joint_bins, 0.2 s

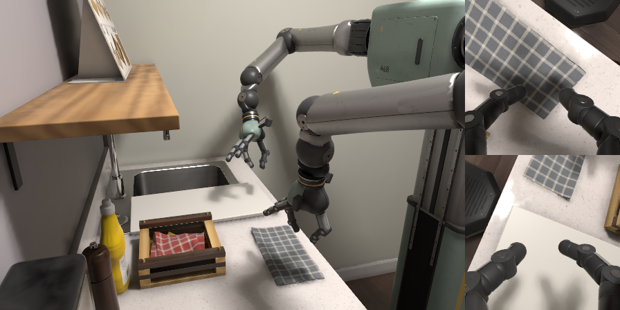R joints 93 72 -119 114 -40 16 102, 440 -240 1064, 5 59 -81, 87 37 32, 32, tips 0 -26 145, 23 102 129, 0 24 147, -23 102 129. L joints 79 40 -100 110 -67 -6 97, 435 115 1018, -7 -21 -98, -49 86 -15, 31, tips 0 26 145, 23 -102 129, 0 -24 146, -23 -103 129. Torso joints 939. Base. Camera 774 753 1465, -23 -91 -33, -97 25 -1

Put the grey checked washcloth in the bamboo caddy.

128 128 128 128 128 128 128 64 128 128 128 128 128 128 128 128 128 128 128 128 129 111 124 117 123 127 114 64 128 128 128 128 128 128 128 128 128 128 128 128 128 128 128 128
